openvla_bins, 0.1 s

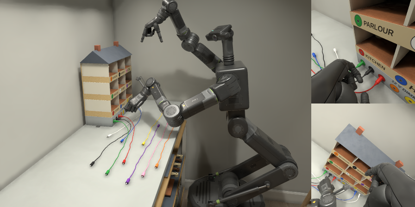R -24 -370 1542, 1 96 30, -98 -5 19, 72, tips 15 -12 123, 15 106 124, 6 44 74, -10 40 66, -21 39 60. L -164 44 1656, -38 72 59, 60 -29 74, 11, tips 17 -29 106, 17 -66 108, 6 -44 73, -10 -41 63, -22 -40 56. Base. Camera 602, -1 -95 -30

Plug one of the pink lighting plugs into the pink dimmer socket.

128 128 128 128 128 128 191 128 128 128 128 128 128 128 128 128 128 128 128 128 128 128 140 127 123 126 150 135 29 128 128 128 128 128 128 128 128 128 128 128 129 128 128 128 128 128 128
